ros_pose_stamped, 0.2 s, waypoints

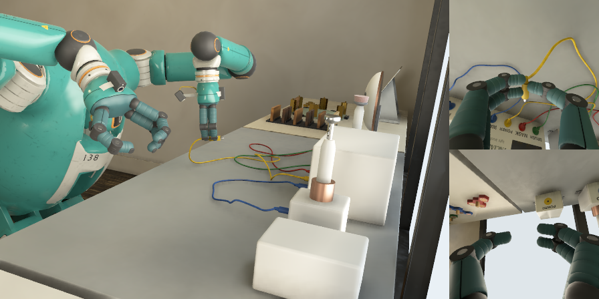R 509 -381 1002, 78 -25 -57, 31 95 1, 37, tips 0 -28 129, 12 27 130, -12 27 130. L 435 55 921, 16 -3 -99, -31 95 -8, 3, tips 0 13 131, 12 -6 132, -12 -8 132. Base. Camera 872 -971 1189, -35 90 -25, 92 38 8
right_pose: {position: {x: 0.5095, y: -0.3810, z: 1.0020}, orientation: {x: 0.139, y: 0.876, z: -0.069, w: 0.457}}
right_gripper: {position: 0.0371}
right_thumb: {thumb_x: 0.0000, thumb_y: -0.0275, thumb_z: 0.1294}
right_index: {index_x: 0.0115, index_y: 0.0266, index_z: 0.1304}
right_middle: {middle_x: -0.0115, middle_y: 0.0266, middle_z: 0.1304}
left_pose: {position: {x: 0.4352, y: 0.0545, z: 0.9213}, orientation: {x: -0.161, y: 0.984, z: -0.029, w: 0.075}}
left_gripper: {position: 0.0028}
left_thumb: {thumb_x: 0.0000, thumb_y: 0.0130, thumb_z: 0.1306}
left_index: {index_x: 0.0115, index_y: -0.0059, index_z: 0.1315}
left_middle: {middle_x: -0.0115, middle_y: -0.0079, middle_z: 0.1322}
base: {forward: 0.0000, left: 0.0000, turn_left: 0.000}

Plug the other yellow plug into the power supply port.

right_pose: {position: {x: 0.5094, y: -0.3809, z: 1.0028}, orientation: {x: 0.138, y: 0.876, z: -0.069, w: 0.457}}
right_gripper: {position: 0.0366}
right_thumb: {thumb_x: 0.0000, thumb_y: -0.0273, thumb_z: 0.1291}
right_index: {index_x: 0.0115, index_y: 0.0264, index_z: 0.1303}
right_middle: {middle_x: -0.0115, middle_y: 0.0264, middle_z: 0.1303}
left_pose: {position: {x: 0.4532, y: -0.0088, z: 0.9190}, orientation: {x: -0.095, y: 0.992, z: -0.035, w: 0.072}}
left_gripper: {position: 0.0000}
left_thumb: {thumb_x: 0.0000, thumb_y: -0.0120, thumb_z: 0.1106}
left_index: {index_x: 0.0115, index_y: 0.0146, index_z: 0.1165}
left_middle: {middle_x: -0.0115, middle_y: 0.0141, middle_z: 0.1162}
base: {forward: 0.0000, left: 0.0004, turn_left: 0.000}
